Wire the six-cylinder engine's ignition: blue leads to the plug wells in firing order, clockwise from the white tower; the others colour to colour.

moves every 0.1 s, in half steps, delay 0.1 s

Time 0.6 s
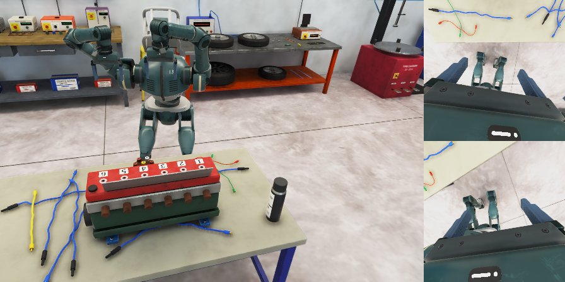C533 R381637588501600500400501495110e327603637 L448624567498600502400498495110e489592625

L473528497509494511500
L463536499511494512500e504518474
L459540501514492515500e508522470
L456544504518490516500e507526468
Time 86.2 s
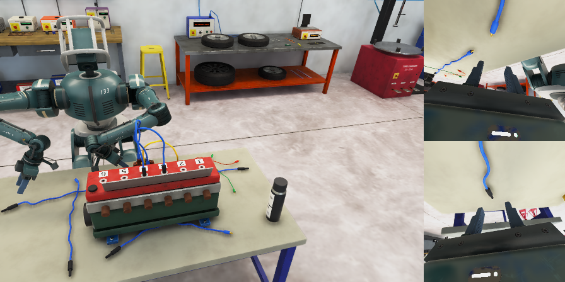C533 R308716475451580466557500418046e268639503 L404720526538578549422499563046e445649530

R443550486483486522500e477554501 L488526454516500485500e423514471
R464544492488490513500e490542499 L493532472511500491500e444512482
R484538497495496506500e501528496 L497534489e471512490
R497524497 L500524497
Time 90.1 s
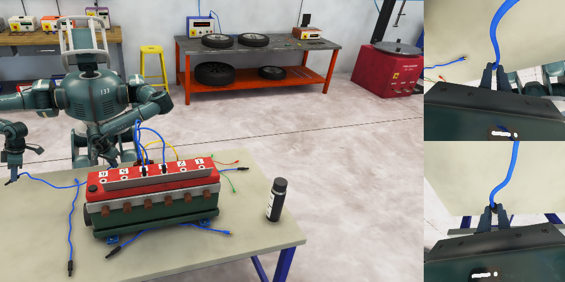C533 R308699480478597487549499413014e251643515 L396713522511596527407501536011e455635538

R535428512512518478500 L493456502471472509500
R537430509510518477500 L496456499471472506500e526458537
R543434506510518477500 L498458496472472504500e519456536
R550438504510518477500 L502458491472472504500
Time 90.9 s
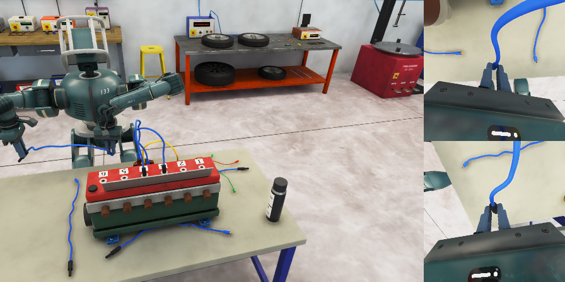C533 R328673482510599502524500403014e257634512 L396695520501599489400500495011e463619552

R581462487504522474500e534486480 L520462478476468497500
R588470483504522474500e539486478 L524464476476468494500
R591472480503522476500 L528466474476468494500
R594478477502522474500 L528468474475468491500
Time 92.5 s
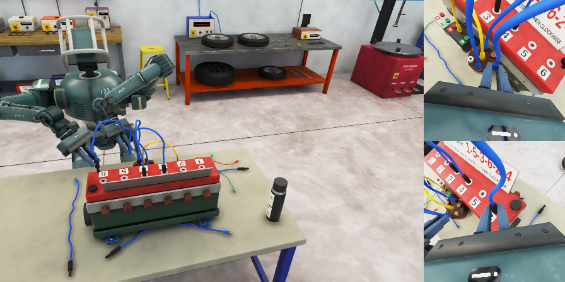C533 R406666458565571475464500407014e299632495 L427678495556571458440500420011e453607555

R508510494 L537516474
L518508486500500500500
R500502500 L508502494
L501500499
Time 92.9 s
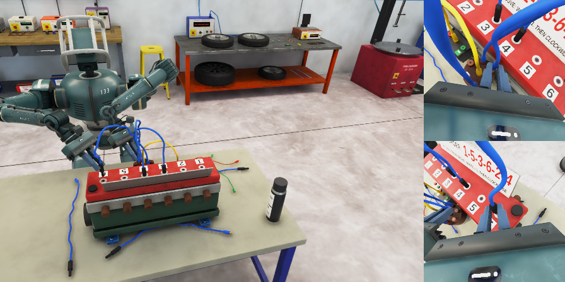C533 R408667457565571474463500407014e301632495 L434681490557571458440500420011e456609554

hold
hold
hold
R499506499496500499500 L499504501497500503500
R497514497493500496500 L499510501493500505500
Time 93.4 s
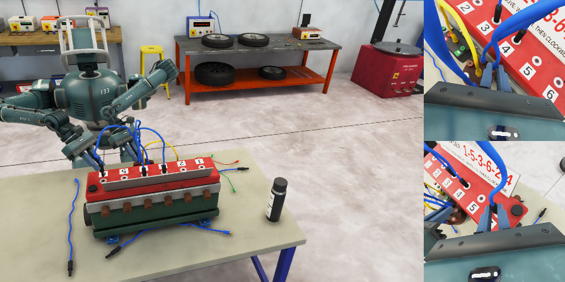C533 R408668457565571473463499407014e300633495 L434682490556571457440500420011e456610554

R497516497493500496500 L500514500493500505500
R497516500494498497500 L500514500
R499514499 L501510501499500501500
R499512499499500501500 L501510501
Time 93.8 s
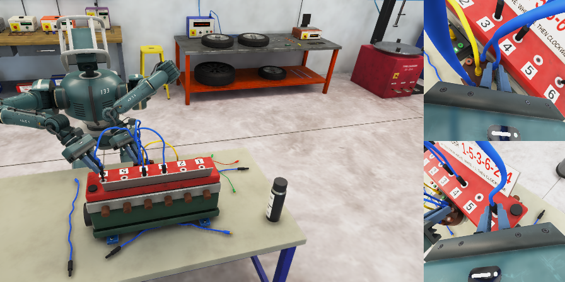C533 R407671457567568471464495407014e298634495 L434684490555571455440496420011e458611554

R500510500 L500510500
R501510501 L500510500
R500514500501500501500 L500510500501500501500
R500518500 L500512500
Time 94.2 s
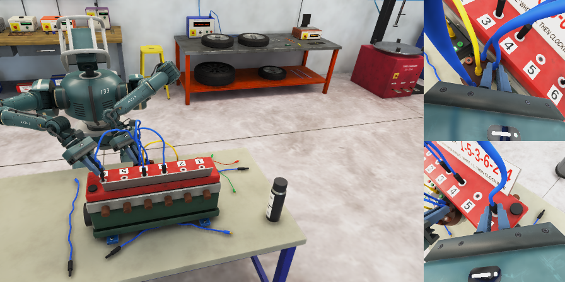C533 R407673457567568470463495407014e299634494 L434686490555570455440495420011e458612554

R500520500 L500514500
hold
hold
R500514500 L500508500503500503500
R500522500503500503500 L500512500
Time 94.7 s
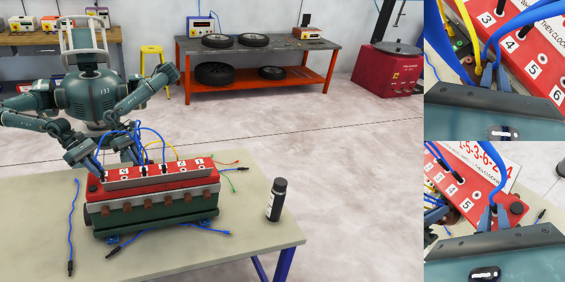C533 R407674457566569470463495407014e299635494 L434687490555571455440495420011e458612553

R500532500503500506500 L500516500504500504500e499500499
R500534500505500507500 L500518500
R500536500506500508500 L500520500507500504500
R500542500e513506498 L500524500
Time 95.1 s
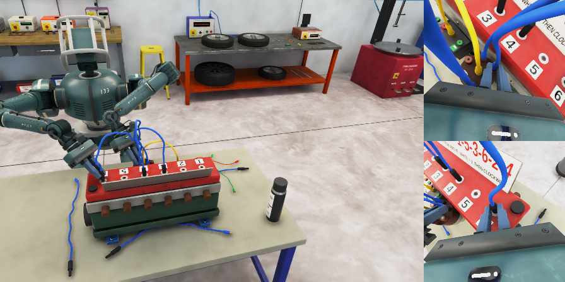C533 R407676457566569470463495407014e299636494 L434687490554571456440495420011e457612553

R500550500506500511500 L501524501
R500556500 L501526501506502505500
R500558500508500512500 L501532501
R499558499 L501536501
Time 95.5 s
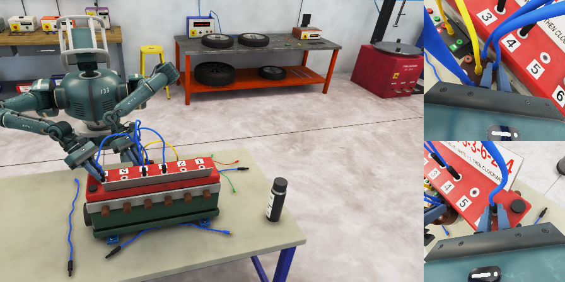C533 R407678456565570470463495407014e300636494 L434688490554571456440496420011e457613553

hold
R499560499
hold
hold
R500548500508498510500 L500530500507500507500
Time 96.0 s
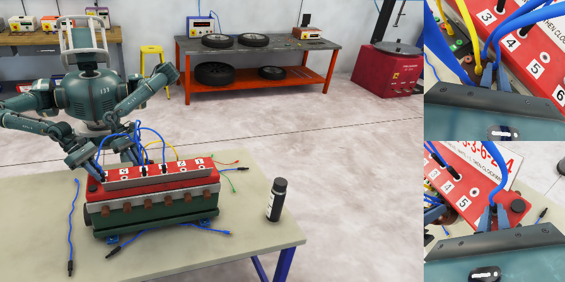C533 R407678456566569470463495407014e300637494 L434688490555571455440496420011e457613552

R499536501505498507500 L500522500504500504500
R499524501502500504500 L500516500503500503500
R499514501500500503500 L500508500500500503500
R499508501500500500500 L500504500
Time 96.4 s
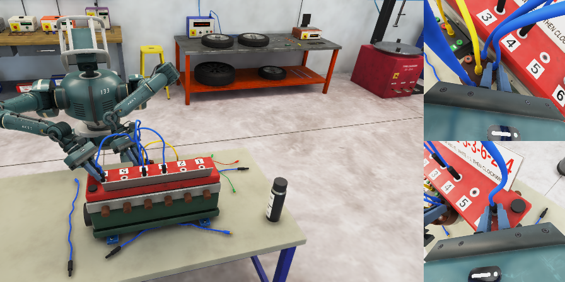C533 R407678456566569470463496407014e299637494 L434688490555570455440496420011e457613553

R499502501 L499500499499500501500
R499498501500498500500 L499498499
R499496501499498499500 L499496499
R499494501
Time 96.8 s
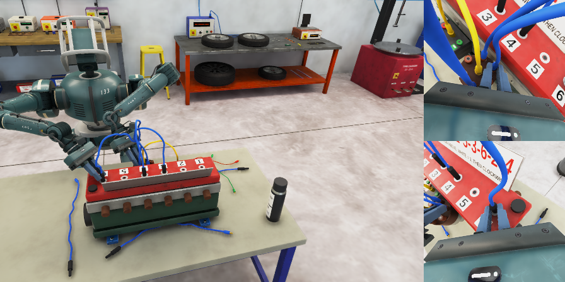C533 R407678457567568470464495407014e298637494 L434688490555571455440495420011e457612553

L499496499499500499500
hold
hold
R499498501500500500500 L499498501500500500500
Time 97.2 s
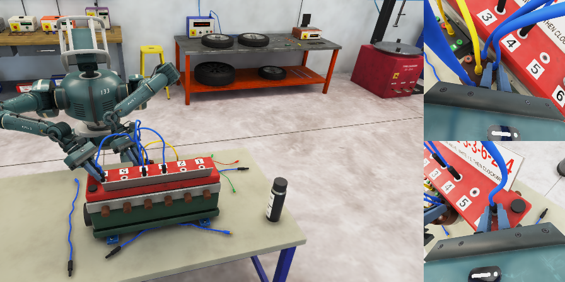C533 R407678457567569471464495407014e298637494 L434688490555571456441496420011e457612553

hold
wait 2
R499498501500500500511 L499498501500500500511
hold
hold
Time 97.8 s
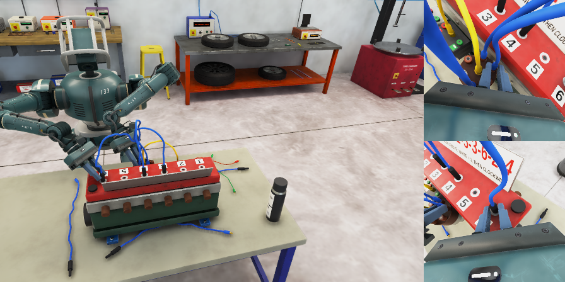C533 R407678457567568470464495407025e298637494 L434687490555571456441496420022e457612553

hold
hold
L500502500
hold
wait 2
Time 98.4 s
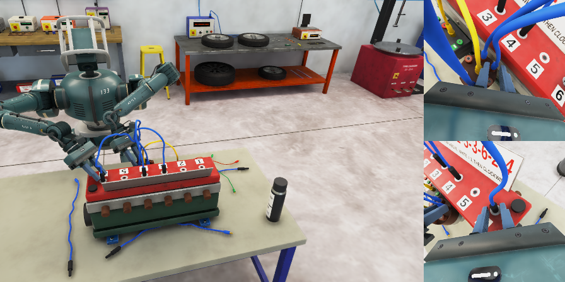C533 R407678457567569471464495407025e298637494 L434688490555571456441496420022e457612553

R486496504499500499500 L481486512499500499500
R469492510 L457472526
R450486517 L434456543499502499500
R442486520501502501500 L423446552500504500500
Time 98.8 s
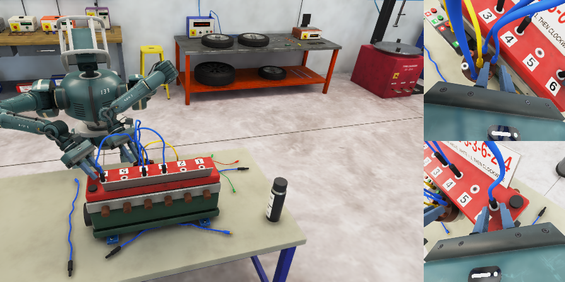C533 R401677459567568470464495407025e292636495 L426683495555570455440495420022e454609553

R436490526505504510500 L426432552500512500500e469454526
R437494534507504519500 L433422547500522500524e484454542
R441500541508506526500 L452416538500532500500e509464556
R448504542513508530500 L469416529503536500500e530478562
